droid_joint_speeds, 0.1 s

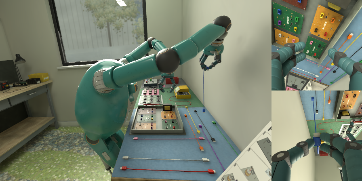R joints 115 51 -59 58 -62 93 43, 597 -86 364, 1 55 -83, -100 2 1, 9, tips 0 -13 145, 12 14 147, -12 14 146. L joints 137 65 -109 120 -54 53 83, 387 67 192, -8 -30 -95, 94 28 -17, 42, tips 0 30 145, 12 -29 146, -12 -29 146. Torso joints 437. Base. Camera 305 -937 501, -13 95 -28, 99 11 -8

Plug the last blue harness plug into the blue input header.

[0.45, 0.07, -0.01, 0.21, 0.04, 0.40, 0.46, 1.00, 0.000, 0.000, 0.000, 0.000, 0.000, 0.000, 0.000, 0.000, 0.000, -0.05, -0.15, 0.01, -0.02, -0.03, -0.15, 0.15, 0.67, 0.000, 0.000, 0.000, 0.000, 0.000, 0.000, 0.000, 0.000, 0.000, 0.000, 0.000, 0.000, 0.00]
